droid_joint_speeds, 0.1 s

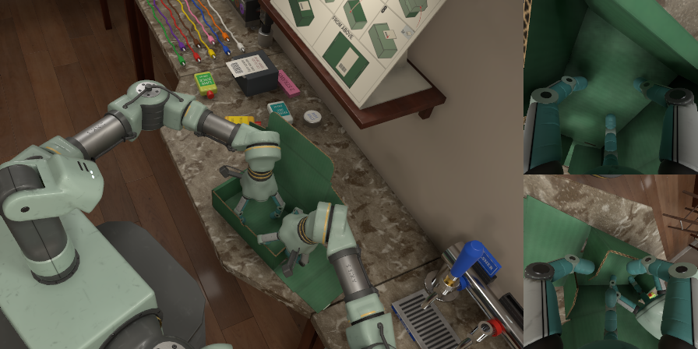R joints 67 39 -65 110 -120 92 130, 468 -77 67, 2 49 -87, 4 87 49, 49, tips 0 -33 132, 28 16 133, -28 16 132. L joints 84 18 -92 88 -128 103 95, 517 46 18, 0 -1 -100, 54 84 -1, 75, tips 0 46 147, 40 -23 147, -39 -22 147. Torso joints 314. Base. Camera -51 -444 1075, 48 41 -77, 71 -70 7

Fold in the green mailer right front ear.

[0.00, -0.13, -0.03, 0.10, -0.12, 0.01, 0.22, 0.66, 0.000, 0.000, 0.000, 0.000, 0.000, 0.000, 0.000, 0.000, 0.000, 0.00, 0.00, 0.00, 0.00, 0.00, 0.00, 0.00, 0.42, 0.000, 0.000, 0.000, -0.010, -0.001, 0.000, -0.010, 0.000, 0.000, 0.000, 0.000, 0.000, 0.00]
